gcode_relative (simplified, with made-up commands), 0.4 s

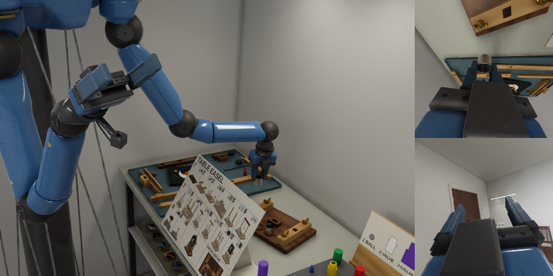R 528 -278 765, 80 -12 59, -14 -99 0, 94. L 396 605 136, -18 18 -97, -72 -70 0, 30. Base. Camera 983 -799 943, -47 79 -40, 85 52 3

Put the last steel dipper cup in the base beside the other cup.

T2 G91 G1 X48.3 Y-90.7 Z-32.0 A0.1 B0.0 C8.4 S0.4
